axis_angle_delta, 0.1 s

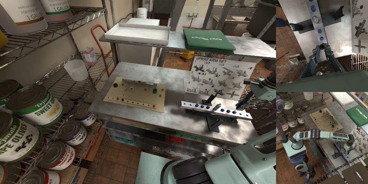R 485 -375 155, 0 1 -100, 100 0 0, 18. Base. Camera -4 153 678, 65 16 -75, 24 -97 0

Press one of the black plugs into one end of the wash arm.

position: 0.3 -4.8 -1.9; rotation: -0.90 -0.43 -0.03 0.6; gripper: 0.0
